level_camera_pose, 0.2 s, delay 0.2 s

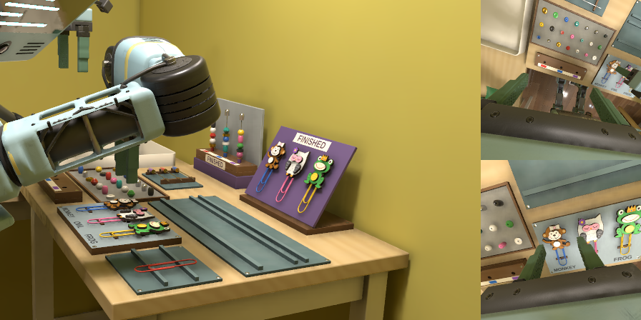R -207 273 1143, 0 100 1, 48 1 -88, 56. L -363 82 1340, 0 100 0, 57 0 -82, 110. Base. Camera 346, 1 20 98, 100 -5 0
R448568536500600501548501412056 L409521585500600500557500418110 B500500500

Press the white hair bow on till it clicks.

R445551524500600501549501413110
